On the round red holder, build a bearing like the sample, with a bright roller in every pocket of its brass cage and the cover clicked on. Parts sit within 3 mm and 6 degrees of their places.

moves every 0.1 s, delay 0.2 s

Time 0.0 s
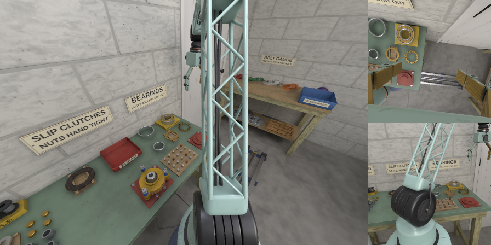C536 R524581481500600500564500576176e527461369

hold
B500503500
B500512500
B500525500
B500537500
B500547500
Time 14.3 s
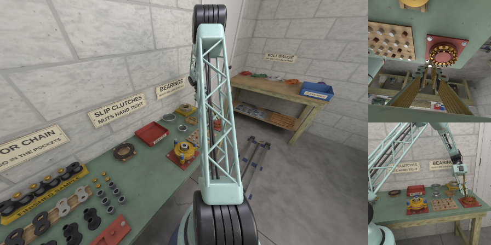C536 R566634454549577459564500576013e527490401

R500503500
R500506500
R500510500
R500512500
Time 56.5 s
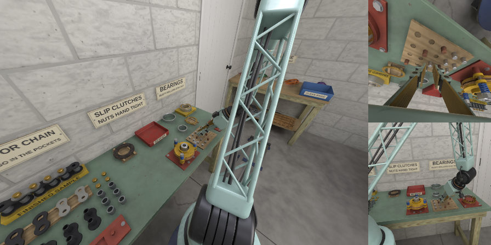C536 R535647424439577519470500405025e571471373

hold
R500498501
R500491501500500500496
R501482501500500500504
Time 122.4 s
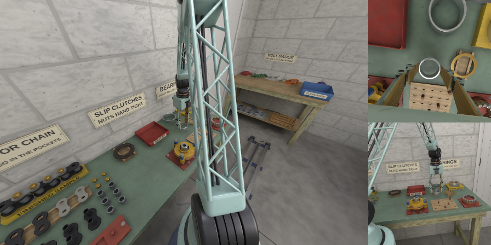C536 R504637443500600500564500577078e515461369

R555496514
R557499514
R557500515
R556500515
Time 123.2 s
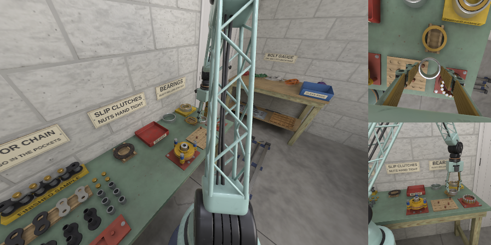C536 R547633455498600499564502577078e540464373

R552500514
R546500512
R535500509
R523500506
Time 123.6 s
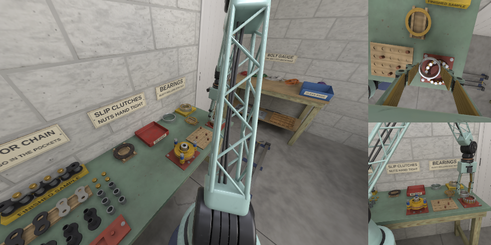C536 R568633460498600499564502577078e551468376

R511500503
hold
hold
hold
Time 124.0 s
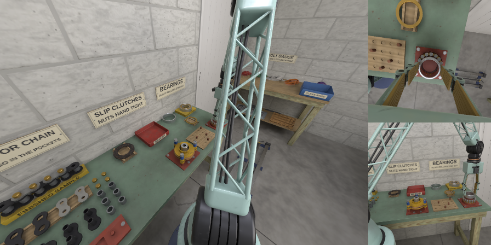C536 R575633462499600500564501576078e554469377

hold
hold
R499502500
R499505500
R500508500
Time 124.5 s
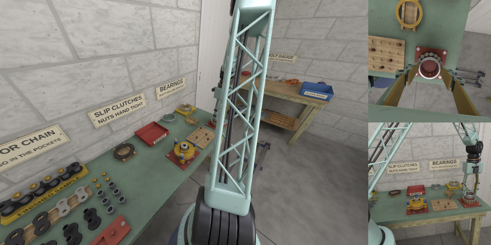C536 R575633462500600500564500576078e554469377

R500508500
R500508500
R500507500
R500507500
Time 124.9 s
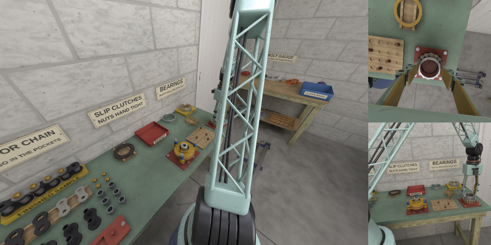C536 R574637462500600500564500576078e554471379

R500506500
R500505500
R500504500500500500511
hold
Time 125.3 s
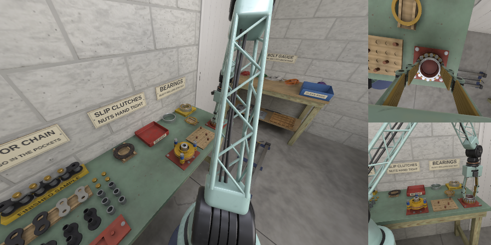C536 R574640462500600500564500576078e555472381

hold
hold
hold
hold
R498492500
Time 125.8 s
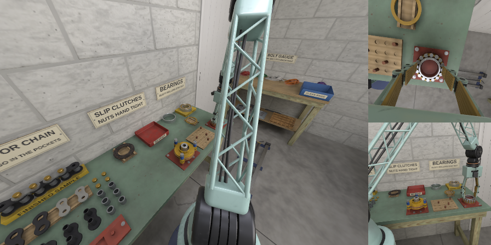C536 R574641462500600500564500576090e555472381

R494485501500500500540
R478485504501500501540
R461494507501500501540
R449500509501500502540
R445501510502500502540
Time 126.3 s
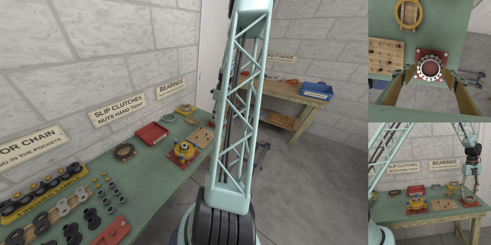C536 R568636463499600501565500576096e550470379

R443502510502500503500
R442502510502499503500
R443503510502499503500
R443503510502500504500
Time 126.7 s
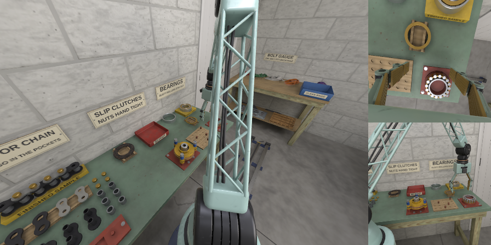C536 R546637467497600503565500576143e538470381

R443502510502500504500
R443502510502500504500
R442502510503500504500
R442503510503500504500
